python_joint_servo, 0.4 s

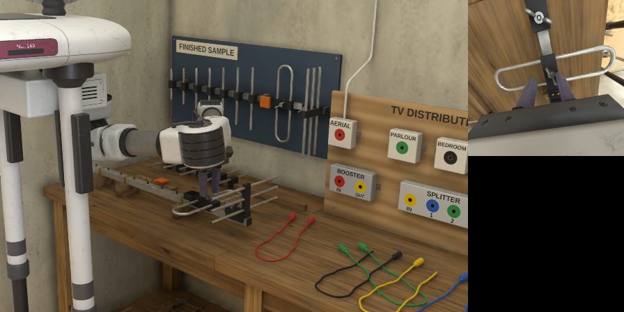R joints 85 97 -85 134 -82 89 -44, 566 -105 97, 1 -1 -100, -100 -6 -1, 38. Torso joints 648. Base. Camera -580 -1287 665, 70 66 -27, 69 -72 3
arm.servo_j([1.491, 1.691, -1.489, 2.347, -1.436, 1.545, -0.768])
arm.gripper.move(0.038)
torso.move(0.648)
base.move(0.000, 0.000, 0.000)

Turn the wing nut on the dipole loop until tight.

arm.servo_j([1.434, 1.691, -1.502, 2.268, -1.438, 1.543, -0.791])
